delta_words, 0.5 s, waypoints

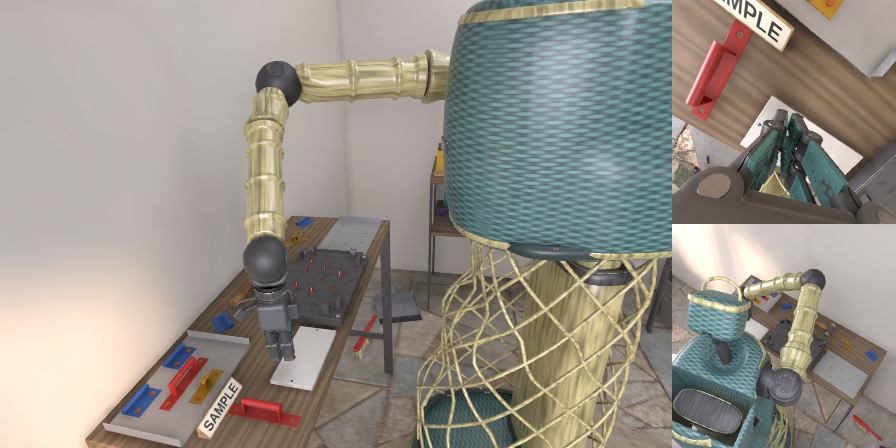R -163 601 677, 0 100 1, -3 -1 100, 4. Base. Camera 664, -3 41 91, 100 8 0

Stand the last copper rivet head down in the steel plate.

R left 15 up 23 away 158 cw 27 close 4 B500500500
